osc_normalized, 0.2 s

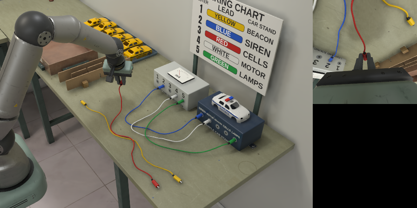R 575 118 97, 26 27 -93, -70 71 1, 12. Camera -21 -924 919, 47 63 -62, 80 -60 0

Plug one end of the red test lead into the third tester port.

[0.145, -0.149, -0.004, -0.002, -0.004, -0.234, 1.00]
